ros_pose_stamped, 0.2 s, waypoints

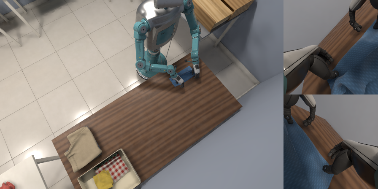R 572 -114 21, 21 4 -98, 95 23 21, 36, tips 15 22 124, 21 72 126, 4 73 125. L 582 73 21, 20 -6 -98, -94 25 -21, 36, tips 15 -22 125, 21 -72 125, 4 -73 125. Base. Camera 803 -748 1487, -24 17 -96, 57 82 0
right_pose: {position: {x: 0.5717, y: -0.1144, z: 0.0215}, orientation: {x: 0.616, y: 0.781, z: 0.083, w: 0.069}}
right_gripper: {position: 0.0360}
right_thumb: {thumb_x: 0.0152, thumb_y: 0.0215, thumb_z: 0.1244}
right_index: {index_x: 0.0209, index_y: 0.0723, index_z: 0.1256}
right_middle: {middle_x: 0.0039, middle_y: 0.0727, middle_z: 0.1249}
left_pose: {position: {x: 0.5816, y: 0.0728, z: 0.0212}, orientation: {x: -0.606, y: 0.789, z: -0.086, w: 0.062}}
left_gripper: {position: 0.0356}
left_thumb: {thumb_x: 0.0152, thumb_y: -0.0219, thumb_z: 0.1247}
left_index: {index_x: 0.0212, index_y: -0.0724, index_z: 0.1253}
left_middle: {middle_x: 0.0040, middle_y: -0.0726, middle_z: 0.1252}
base: {forward: 0.0000, left: 0.0000, turn_left: 0.000}

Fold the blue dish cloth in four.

right_pose: {position: {x: 0.5714, y: -0.1145, z: 0.0185}, orientation: {x: 0.616, y: 0.780, z: 0.082, w: 0.069}}
right_gripper: {position: 0.0404}
right_thumb: {thumb_x: 0.0154, thumb_y: 0.0170, thumb_z: 0.1247}
right_middle: {middle_x: 0.0035, middle_y: 0.0732, middle_z: 0.1247}
left_pose: {position: {x: 0.5813, y: 0.0732, z: 0.0184}, orientation: {x: -0.601, y: 0.792, z: -0.081, w: 0.061}}
left_gripper: {position: 0.0403}
left_thumb: {thumb_x: 0.0158, thumb_y: -0.0169, thumb_z: 0.1251}
left_index: {index_x: 0.0213, index_y: -0.0726, index_z: 0.1255}
left_middle: {middle_x: 0.0045, middle_y: -0.0721, middle_z: 0.1260}
base: {forward: -0.0085, left: 0.0000, turn_left: 0.000}
